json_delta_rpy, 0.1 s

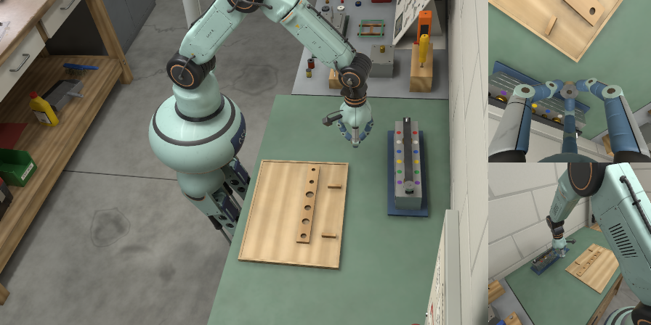R 498 -107 131, -1 0 -100, -10 99 0, 23, tips 0 -20 146, 16 10 145, -17 10 146. Base. Camera 614 -1221 1270, -27 63 -72, 96 23 -16

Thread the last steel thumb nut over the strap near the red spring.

{"arm": {"position": {"x": 17.8, "y": 16.0, "z": 1.5}, "rotation": {"roll": -0.1, "pitch": 0.1, "yaw": -3.3}, "grip": 0.06}}
